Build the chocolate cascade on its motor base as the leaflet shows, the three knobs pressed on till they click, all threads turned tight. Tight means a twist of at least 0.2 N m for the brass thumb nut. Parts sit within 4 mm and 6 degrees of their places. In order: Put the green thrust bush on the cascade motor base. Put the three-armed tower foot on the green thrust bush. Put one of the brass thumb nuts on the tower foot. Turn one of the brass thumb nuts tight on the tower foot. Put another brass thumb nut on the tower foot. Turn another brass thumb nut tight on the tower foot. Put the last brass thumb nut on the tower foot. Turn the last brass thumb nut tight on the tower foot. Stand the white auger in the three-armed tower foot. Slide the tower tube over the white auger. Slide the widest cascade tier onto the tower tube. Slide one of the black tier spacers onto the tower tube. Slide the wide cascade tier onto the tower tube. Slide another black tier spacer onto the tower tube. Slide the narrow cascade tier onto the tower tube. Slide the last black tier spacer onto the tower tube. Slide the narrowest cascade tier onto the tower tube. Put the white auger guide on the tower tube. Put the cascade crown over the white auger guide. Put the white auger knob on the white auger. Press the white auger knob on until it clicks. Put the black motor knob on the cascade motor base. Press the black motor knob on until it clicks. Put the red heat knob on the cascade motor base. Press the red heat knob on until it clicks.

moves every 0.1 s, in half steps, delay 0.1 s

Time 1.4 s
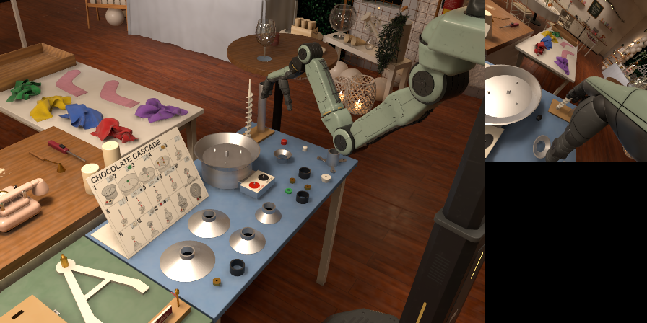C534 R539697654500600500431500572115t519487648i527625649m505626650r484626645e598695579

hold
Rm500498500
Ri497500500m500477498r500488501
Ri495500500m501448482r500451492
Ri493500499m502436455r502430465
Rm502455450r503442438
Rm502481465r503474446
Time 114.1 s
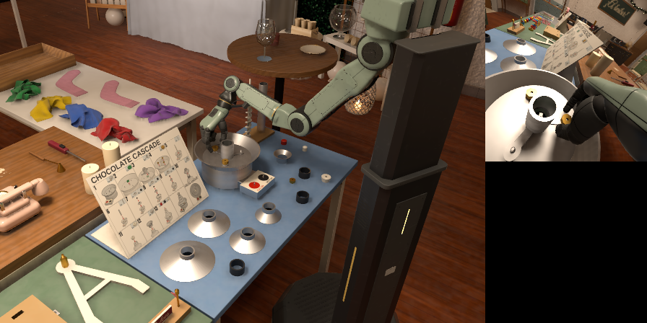C534 R479746642510599486417501445017t520531649i520581650m508553590r487548579e563699618

hold
R498500499500494500500
R497500501499484502500
R496498502499476502500
R498498503500470500500
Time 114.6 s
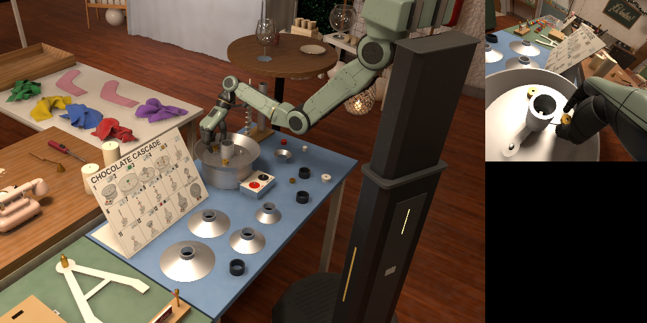C534 R479746642511599487423500436017t520531649i520581650m508553590r487548579e560696620

R496500502500464500500
R496500502498462499500
R496500502500462500500
R496500502500464500500
R497498501500466500500
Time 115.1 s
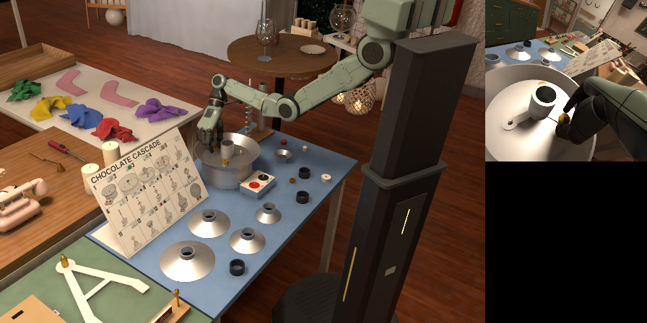C534 R478746643514599491450499413017t520531649i520581650m508553590r487548579e549686626

R497498501500468500500
R497498501501474498500
R497498501501484498500
R500500500500492500500
R500500500
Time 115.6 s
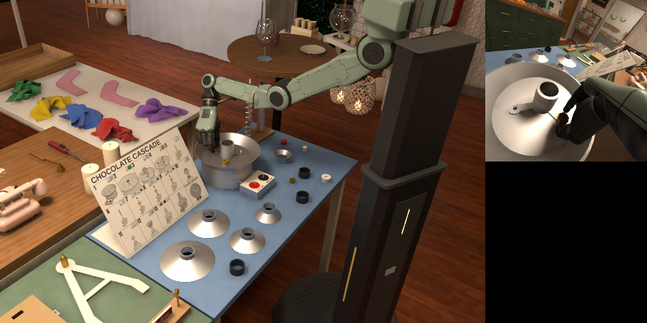C534 R477746643516598494469500405017t520531649i520581650m508553590r487548579e542677628

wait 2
Rt500501500i500499500
Rt499505500i500495500
hold
Ri500495500
Rt500499500i500495500
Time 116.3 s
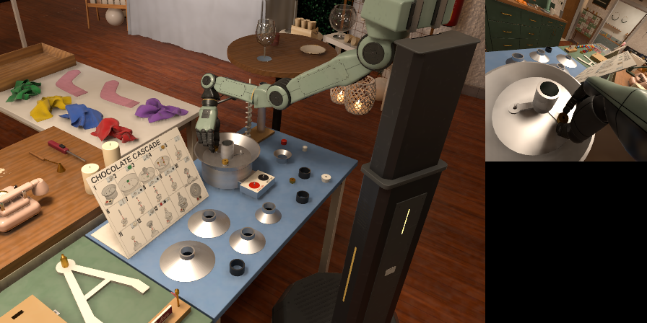C534 R477746643516599494469500405011t519534649i521577650m508553590r487548579e542677628

Rt501500500i500499500
Rt501513496i502488496m500500498r500500499
Rt502526492i504476491m500499496r500500496
Rt504535487i506468486
Rm500500496r500500496
Ri506468486m500500496r500500497
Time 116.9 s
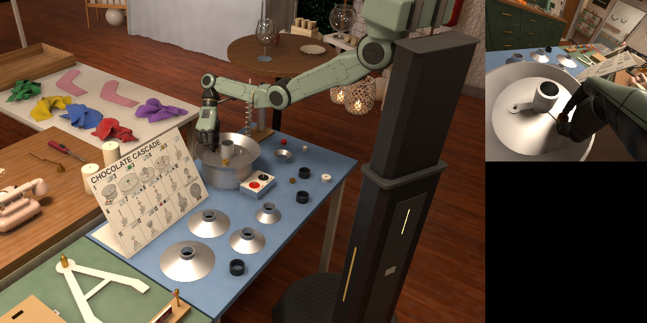C534 R477746643516599494469500405007t520537648i521574650m508552586r487548576e542677628

Rm500500496r500500497
Rm500500496r500501497
hold
Rm500500496r500501497
hold
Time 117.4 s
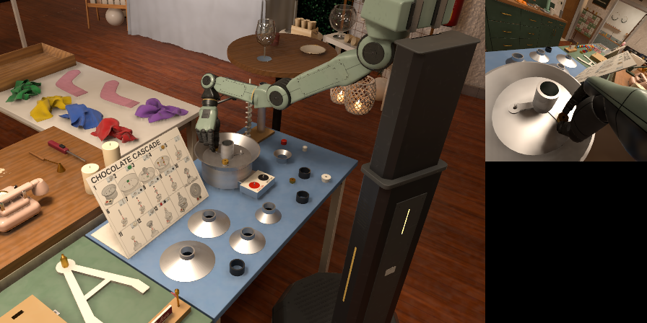C534 R477746643516599494468500405007t520537648i521574650m508553581r487549571e542677628

R501498498m500500497r500501497
hold
Rm500501498r500502499
hold
hold
R500498500500512500500
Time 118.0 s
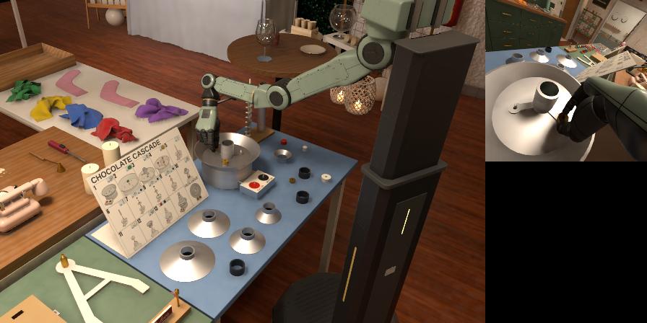C534 R477746643516599494468500405008t519537648i521574650m508553576r487552568e542678628

R500498500501526498500
R500498500501530498500
R500498500500530500500
R500500500499530502500
R499500502499530502500t509534487
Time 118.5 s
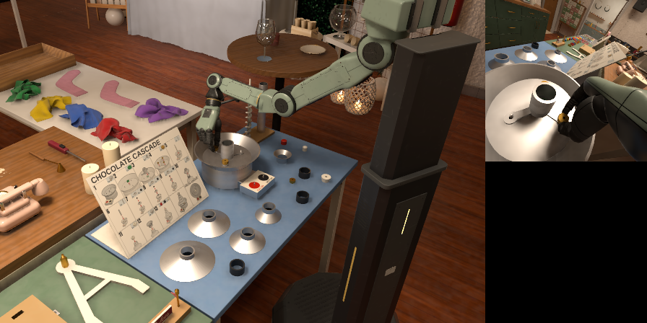C534 R477746643515598491447500415007t515537648i522573650m508554576r487552568e550687625

R499498502500530500500
R499498502502530501500
R499500502502530501500t512533487
R499500502500530500500
R499498502499530502500
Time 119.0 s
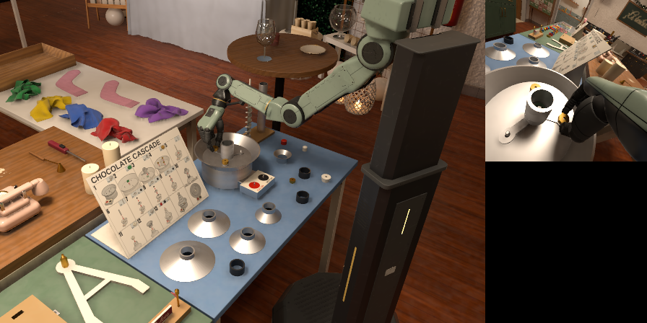C534 R478746643513598488428501431007t514537648i522573650m508554576r487552568e557693622

R499498504499530502500t514534487
R501500503500530500500
R499500502502532501500
R501498503502532501500t516534487i504469487
R501500503500530500500
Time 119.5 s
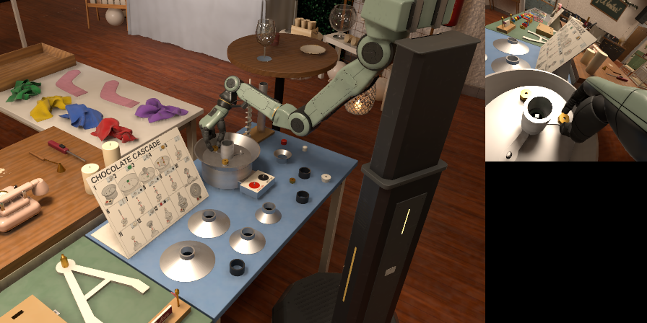C534 R478746643508598485410500456007t512537648i523573650m508554576r487552568e565701616

R501500503500530500500t518534486i504469486
R501500503500530500500
R501500503500520500500
Rt520534486i505470486
hold
